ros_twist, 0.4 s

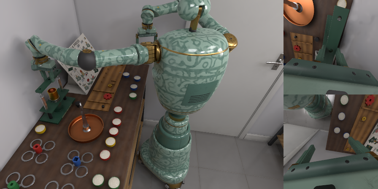R 313 161 314, 0 -1 -100, 0 100 -1, 110. L 155 772 250, 0 -1 -100, 46 89 -1, 32. Base. Camera -765 526 892, 71 -23 -67, -28 -96 4

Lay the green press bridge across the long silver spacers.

right_twist: {linear: {x: 0.000, y: 0.000, z: 0.000}, angular: {x: 0.00, y: 0.00, z: 0.00}}
right_gripper: {position: 0.110}
left_twist: {linear: {x: 0.011, y: 0.019, z: -0.025}, angular: {x: 0.00, y: 0.00, z: 0.00}}
left_gripper: {position: 0.022}
cmd_vel: {linear: {x: 0.000, y: 0.000}, angular: {z: 0.000}}
